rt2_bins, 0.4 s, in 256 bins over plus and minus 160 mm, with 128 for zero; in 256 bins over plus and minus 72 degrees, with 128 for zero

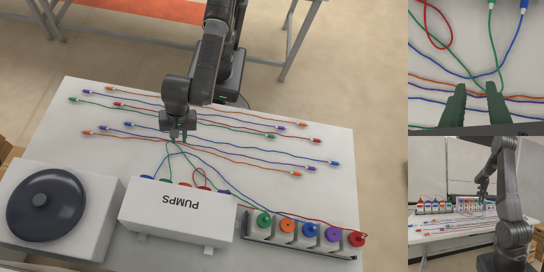R 562 -56 142, 15 5 -99, 24 -97 -1, 24. Base. Camera 967 61 972, -46 -4 -89, -20 98 6

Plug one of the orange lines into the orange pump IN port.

0 127 43 119 130 117 71 199 128 128 128
